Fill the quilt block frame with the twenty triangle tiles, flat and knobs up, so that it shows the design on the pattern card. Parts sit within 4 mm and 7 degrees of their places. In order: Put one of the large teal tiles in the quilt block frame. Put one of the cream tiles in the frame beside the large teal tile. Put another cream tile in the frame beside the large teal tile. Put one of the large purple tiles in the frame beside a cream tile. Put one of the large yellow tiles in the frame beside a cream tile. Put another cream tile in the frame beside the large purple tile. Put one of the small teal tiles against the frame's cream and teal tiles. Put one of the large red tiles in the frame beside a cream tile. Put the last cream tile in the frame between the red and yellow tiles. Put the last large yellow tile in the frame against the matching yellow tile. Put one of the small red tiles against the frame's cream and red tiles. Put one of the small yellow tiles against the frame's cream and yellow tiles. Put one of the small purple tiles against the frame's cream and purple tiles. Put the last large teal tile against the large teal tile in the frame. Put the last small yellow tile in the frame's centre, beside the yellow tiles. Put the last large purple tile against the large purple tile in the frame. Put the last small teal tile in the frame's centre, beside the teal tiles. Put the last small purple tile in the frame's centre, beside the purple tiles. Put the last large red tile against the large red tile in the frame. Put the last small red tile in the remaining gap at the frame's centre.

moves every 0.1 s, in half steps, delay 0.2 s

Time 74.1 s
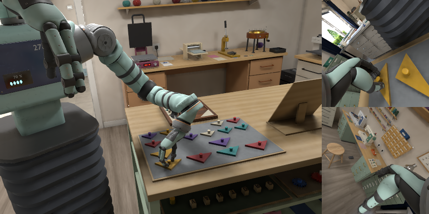C524 R465523328499600500563501422081t513490603i518589604m503590605e377477331 L500627422500600500574500567018t513476605i520445605m505446605e480586496

Lt499493499i500505500m500505500
Lt500493499i500505500m500505500
Lt500497499m500505500
Lt500497499i500502499m500501499
L498500501t500493498i499503499m500502499
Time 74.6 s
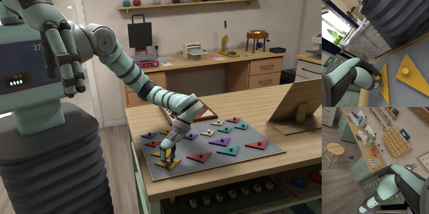C524 R465523328499600500563501422081t513490603i518589604m503590605e377477331 L500627422500600500574500567006t513470605i520452606m505453606e481586496

Lt500492498
hold
Lm500502499
L498496499t501493498i499504499
L498486499
L499474504e505494506
L500462515500492500500e501490519
L500458529500480500500
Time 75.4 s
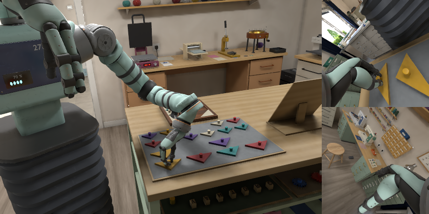C524 R465523328499600500563501422081t513490603i518589604m503590605e377477331 L500626422500600500574500567004t513470605i520452606m506454605e481585497

L504468551500464500500
L509478569500452500500
L513488583500442500500e418494566
L515496592500434500500e399498560
L514498596500430500500e395494553
